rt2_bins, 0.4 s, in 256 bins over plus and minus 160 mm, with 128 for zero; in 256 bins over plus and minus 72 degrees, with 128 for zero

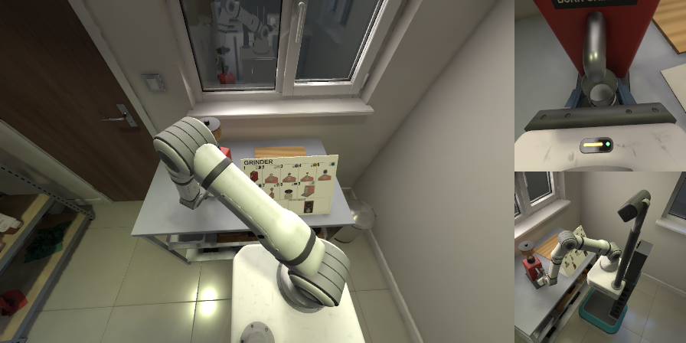R 513 350 864, 75 -16 -64, -21 -98 -1, 53. Base. Camera -1 146 1600, 62 -3 -78, -5 -100 0

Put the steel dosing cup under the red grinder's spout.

0 128 128 121 128 128 128 147 128 128 128
